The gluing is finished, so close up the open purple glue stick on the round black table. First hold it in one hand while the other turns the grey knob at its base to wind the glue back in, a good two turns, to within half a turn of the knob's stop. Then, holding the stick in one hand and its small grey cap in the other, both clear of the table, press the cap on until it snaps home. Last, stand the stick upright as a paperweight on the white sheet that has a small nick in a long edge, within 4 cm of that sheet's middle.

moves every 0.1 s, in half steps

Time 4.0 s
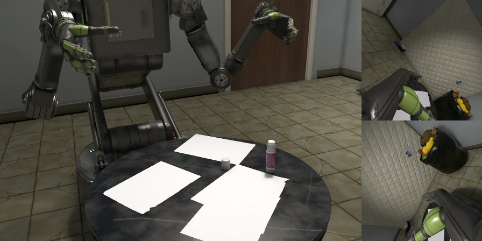C521 R457528447593505464465538415096t515488623i521606624m504606625r487607622l472604602e389581510 L573532526441508419420478556096t515512623i521394624m504394625r487393622l472396602e540586596

L498498499
hold
R499500497 Li501500500r500511501l500502501
L501500498i502500500m501500500r500542494l502524507
Lm502500500r502564467l506554496
Lr503551448l507561468
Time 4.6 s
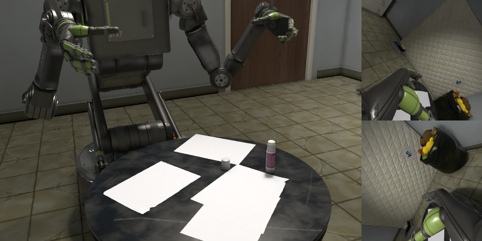C521 R457528447593505464465538415096t515488623i521606624m504606625r487607622l472604602e389581510 L573532526441508419420478556096t515512623i522395624m505394625r487422620l473410608e540586596

Li501500500r502524456l505539455
Lr501504479l501511465
Ll500499483
Lr500500498
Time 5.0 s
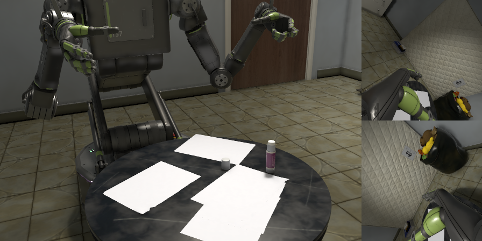C521 R457528447593505464465538415096t515488623i521606624m504606625r487607622l472604602e389581510 L573532526441508419420478556096t515512623i524395624m506394625r490461571l478461563e540586596

Lr500499496l501500497
Ri501500500r500489501l500498501 Lr500499496
Ri502500500m501500500r500458494l502476507 Lr500500498
Rm502500500r502437467l506446496 Lr500500499
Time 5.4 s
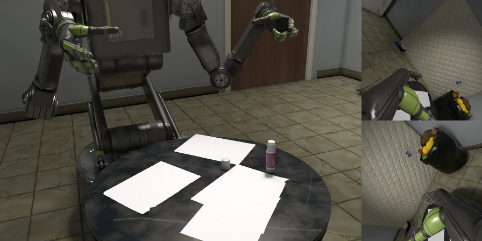C521 R457528447593505464465538415096t515488623i522605624m504606625r487591622l472598605e389581510 L573532526441508419420478556096t515512623i524395624m506394625r490460567l479461560e540586596

Rm502500500r503449447l507439468
Ri501500500r502476456l505461455
Rr501496479l501489465
Rl500501483
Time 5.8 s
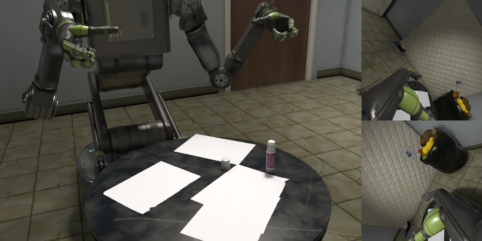C521 R457528447593505464465538415096t515488623i524605624m506606625r490540571l478538566e389581510 L573532526441508419420478556096t515512623i524395624m506394625r490460567l479461560e540586596

Rr500500498 Lt500499500i500501500m500501500
Rr500501496l501500497 L494522479504496495500t500488501i500515501m500512500
L488560448511488487500i500515501
Rr500500498 L481586429514484484500t500486501i500513500m500512500
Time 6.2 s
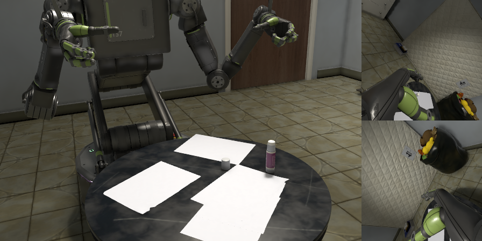C521 R457528447593505464465538415096t515488623i524605624m506606625r490540567l479539560e389581510 L572539521445513418417479552083t515503624i524407626m506403625r490460567l479461560e535588595

Rr500500499 L481592424514484482500t500488500i500511500m500512500
L481592422515484480500t500489500i500505500m500512500e446514518
L481592422515482480500t500494500i500505500m500505500e463504536
R500498500 L483592425514482482500t500499500i500501500e479500533
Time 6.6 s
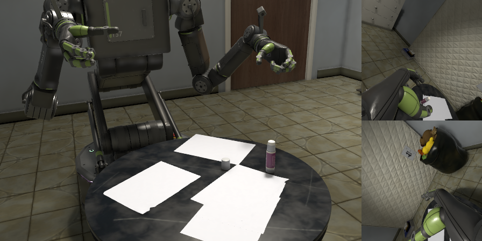C521 R457528447593505464465538415096t515488623i524605624m506606625r490540566l479539560e389581510 L568560504458530414409487540059t515490624i524416625m506416625r490460567l479461560e523591597

L481594422514482482500t500491500i500506500m500504500r500500498l500500499e491498522
L481594422514482482500t500499500i500501500m500501500r500500499e490502499
L483592425514482482500t500489499i500506500m500506499r500500498l500500499e490506480
L482588427511486487500t500503500i500498500m501500500r500500501l500500501e499504477
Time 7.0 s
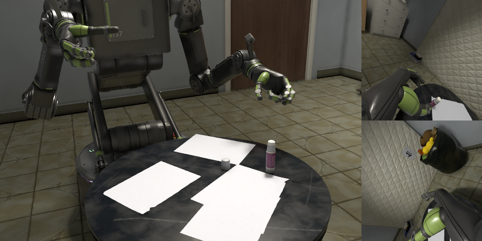C521 R457528447593505464465538415096t515488623i524605624m506606625r490540566l479539560e389581510 L565581487475544414404497527052t515486624i524420625m506418625r490460565l479461559e521592598

L484580434505492491500t500503500l500500501e510502476
L488570446i500497500e506502475
L490560455503498499500e506502475
L493540470e508500484
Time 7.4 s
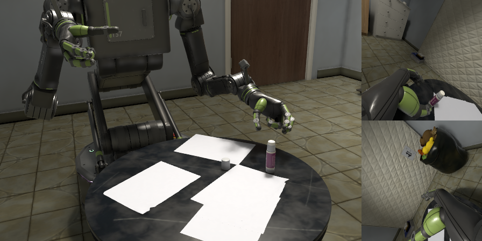C521 R457528447593505464465538415096t515488623i524605624m506606625r490540566l479539560e389581509 L561597475479547414403500523055t515488624i524418625m507418625r490460566l479461560e523592593

L497516489e506498494
Le503498499
L500498500
hold
hold
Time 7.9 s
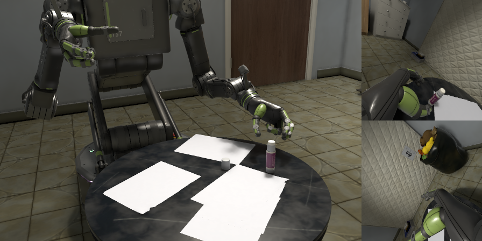C521 R457528447593505464465538415096t515488623i524605624m506606625r490540566l479539560e389581510 L561599473480547414403500523056t515488624i524418625m507418625r490460566l479461560e523592592

hold
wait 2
L497508482
L493520464e499502470
L490524459e506500468
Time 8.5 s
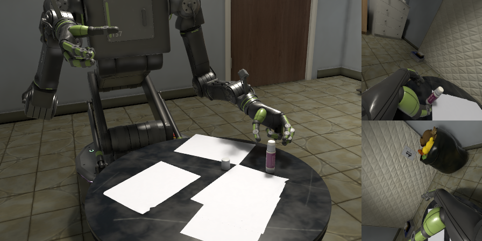C521 R457528447593505464465539415096t515488623i524605624m506606625r490540566l479539560e389581510 L560602468480547414403500523056t515489624i524418625m507418625r490460566l479461560e523592588

L492520461t500495500i500504500m500505500e504500470
L492518466t501490499m499505499r500500499l500500499e503500472
L492518468t500496500i500504500m500504500e508498475
L493516470t500489499i500506499m500506499e513496479
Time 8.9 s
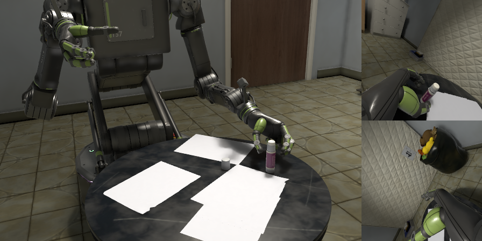C521 R457528447593505464465539415096t515488623i524605624m506606625r490540566l479539560e389581510 L558607461480547414403500523045t515482624i524422625m506422625r490460566l478461559e524592582

L494514475t499502501i500501500m500500501e513496481
L496510480t500503500m500499500r500500501l501500500e506498483
L497506484
L497502491
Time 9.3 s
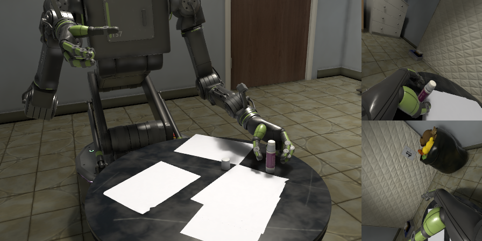C521 R457528447593505464465539415096t515488623i524605624m506606625r490540566l479539560e389581509 L557609456480547414403500523046t515483624i524423625m506423625r490460566l479461559e526591578

Lt500501500
L500500500
Lt500494500i500506500m500506500
Lt500488500i500512500m500512500
L500498500t500488500i500512500m500512500
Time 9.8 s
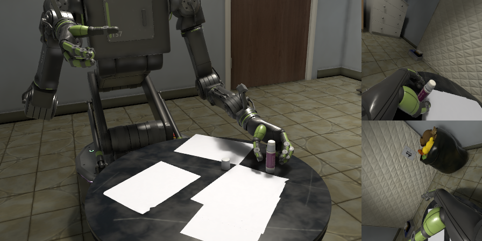C521 R457528447593505464465539415096t515488623i524605624m506606625r490540566l479539560e389581509 L557609456480547414403500523041t515481624i524426626m506425625r490460566l479461559e525591577

Lt500489500i500513500m500512500
Lt500490500i500506500m500510500
Lt500494500i500506500m500505500
Lt501494498i499504498m500502498r500500499
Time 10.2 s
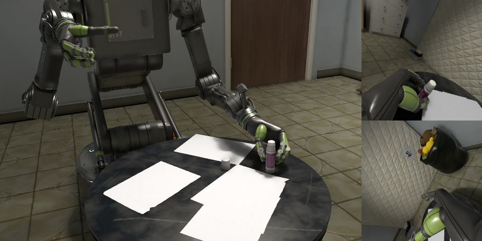C521 R457528447593505464465539415096t515488623i524605624m506606625r490540566l479539560e389581509 L557609456480547414403500523019t515471625i524438626m507438626r490460566l479461559e525591577

Lt502480492i498511496m499508495r500500497l500500498
Lt504467485i497516493m499514492
Lt504465484i497517493m499516492r500500497l500500497
Li497519493m499517493r500500497
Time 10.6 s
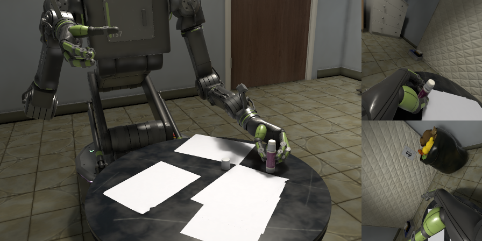C521 R457528447593505464465539415096t515488623i524605624m506606625r490540566l479539560e389581509 L557609456480547414403500523016t515469624i524439625m507438625r490460563l479461557e525591577

Lm499517492r500500497l501499498
Lr500500497l501499498
Li497520492r500500497l500499498
hold
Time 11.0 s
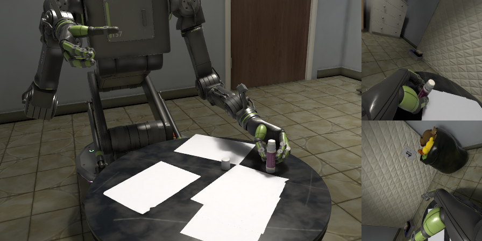C521 R457528447593505464465539415096t515488623i524605624m506606625r490540566l479539560e389581509 L557609456480547414403500523016t515469624i525439626m508438625r490460560l479460554e525591577

R501502503503500499500t500505501i500493501m500494500 L500490500i496519492r500499497l500500498
R508516515509496492500t500512501i500485501m500488500 L497450501499500504500
R514532528517490487500t500512501i500486501m500488500 L489412503499502510500l500499498
R517540533520488485500t500513500i500489500m500488500 L468410508501504523500
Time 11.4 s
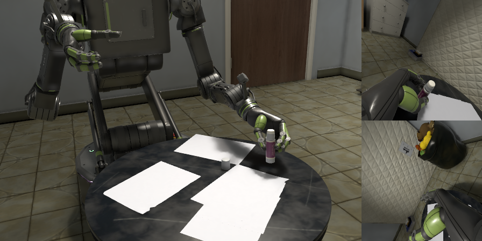C521 R459532450595502468470546416081t515498624i524592626m506596625r490540566l479539560e390583513 L556599457478546414403497523015t515469624i525440625m508438625r490459557l479459552e528591578

R518542533520488485500t500512500i500489500m500488500 L449430515500504538500t505466485r499499499e516494501
R518542533521488486500t500513500i500489500m500488500 L440442516500506546500e507498498
R517540533521488486500t500511500i500491500m500488500 L440448516501506547500e496500492
R517542533521486486500t500509500i500497500m500496500r500500499l500500499 L440446516501506547500t506466485r500498499l500500499e489502488
